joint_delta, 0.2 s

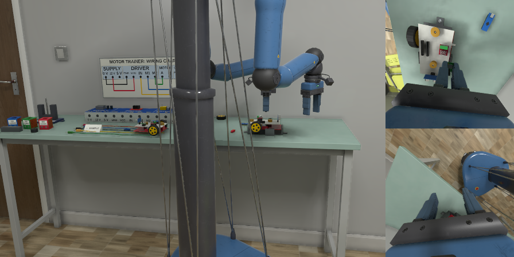R joints 0 -12 118 0 -105 -87, 360 -215 949, 2 0 -100, -100 6 -2, 60. L joints -22 4 95 0 -99 -33, 431 73 912, 0 0 -100, 82 57 0, 14. Torso joints 819. Base. Camera -1018 -1007 1270, 64 72 -24, 74 -67 -3

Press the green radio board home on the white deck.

L492510471500519513486 B500500500
